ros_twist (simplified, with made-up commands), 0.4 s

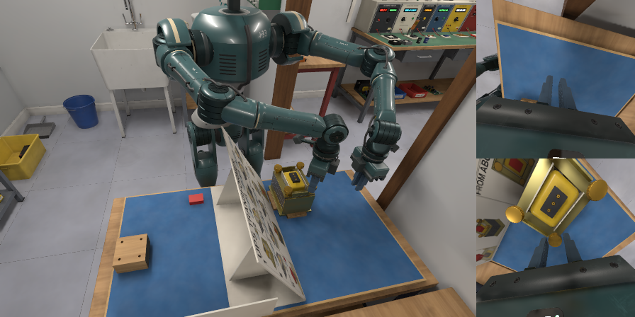R 503 68 133, 0 0 -100, -59 81 0, 31. L 541 226 104, 0 0 -100, 97 -23 0, 13. Base. Camera 869 -382 693, -67 34 -66, 42 91 4

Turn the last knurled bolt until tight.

right_twist: {linear: {x: 0.001, y: -0.002, z: 0.000}, angular: {x: 0.00, y: 0.00, z: -0.49}}
right_gripper: {position: 0.012}
left_twist: {linear: {x: 0.000, y: 0.000, z: 0.000}, angular: {x: 0.00, y: 0.00, z: 0.00}}
left_gripper: {position: 0.013}
cmd_vel: {linear: {x: 0.000, y: 0.000}, angular: {z: 0.000}}
